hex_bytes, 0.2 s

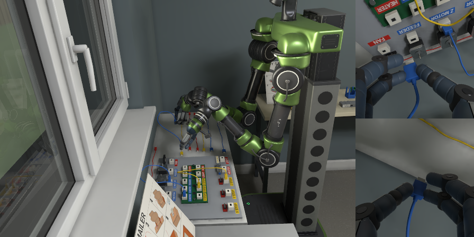R -61 728 1487, -46 88 14, 36 33 -88, 13, tips 0 -10 145, 12 23 147, -12 16 145. L -31 718 1182, -52 86 1, -41 -24 -88, 12, tips 0 10 145, 12 -23 147, -12 -17 146. Base. Camera 877, -3 44 90, 100 8 0

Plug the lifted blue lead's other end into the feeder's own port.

8097F2805800800800FF68008008008008008008008008007F67F17FD800800800FF780080080080080080080080080080083A802
